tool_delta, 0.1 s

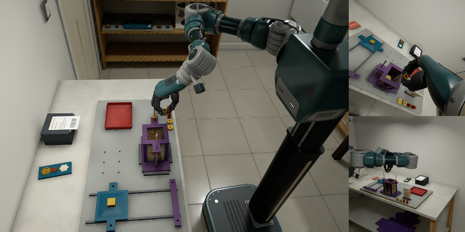R 8 651 665, 0 100 -1, -100 0 -9, 10, tips 15 35 124, 24 59 125, 7 60 125, -10 42 56, -22 42 51. Base. Camera 916, 4 71 70, 100 -6 0

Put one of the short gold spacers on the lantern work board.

R447482516501500500490t501510497i499495498m500495498r500500501l500500500 B500500500
